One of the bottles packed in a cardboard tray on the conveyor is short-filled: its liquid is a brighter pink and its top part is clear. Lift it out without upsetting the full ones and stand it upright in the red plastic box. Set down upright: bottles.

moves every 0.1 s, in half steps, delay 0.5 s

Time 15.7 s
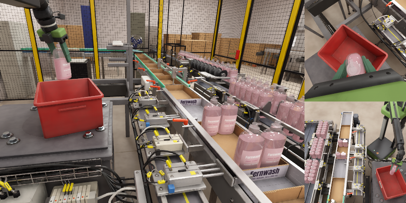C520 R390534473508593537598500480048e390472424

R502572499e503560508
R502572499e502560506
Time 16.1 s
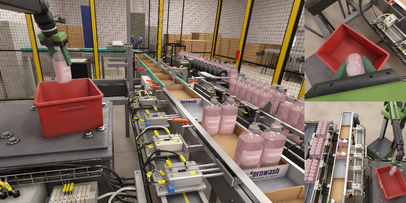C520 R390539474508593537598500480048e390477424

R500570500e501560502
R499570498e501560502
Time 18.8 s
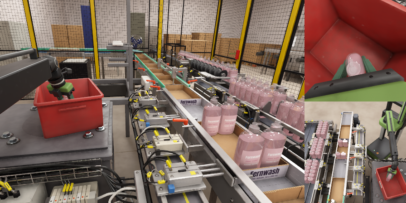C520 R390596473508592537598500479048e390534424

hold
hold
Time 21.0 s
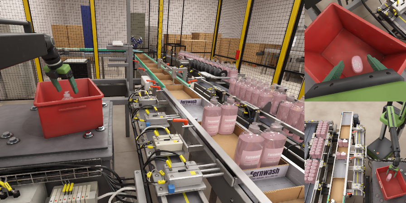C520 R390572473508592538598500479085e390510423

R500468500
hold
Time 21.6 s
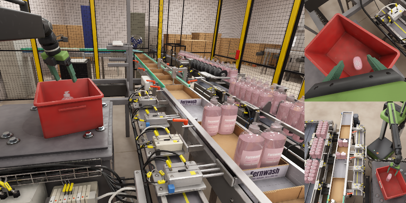C520 R390557473508593537598500479085e390495424

hold
hold
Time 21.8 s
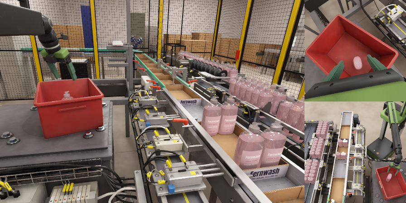C520 R390556473507593537598500479085e390494424

hold
hold
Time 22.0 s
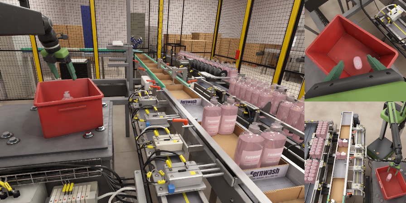C520 R390556473507593537598500479085e390494424

hold
hold
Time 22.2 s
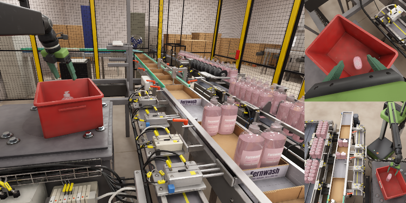C520 R390556473507593537598500479085e390494424

hold
hold
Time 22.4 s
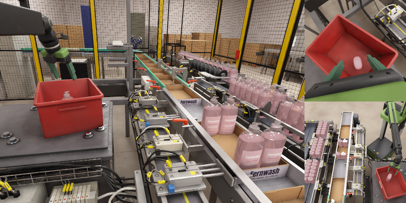C520 R390556473507593537598500479085e390494424

hold
hold
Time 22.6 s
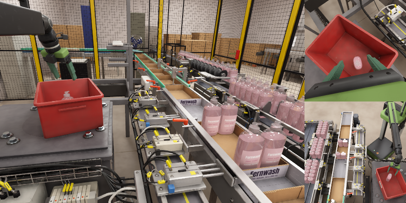C520 R390556473507593537598500479085e390494424

done
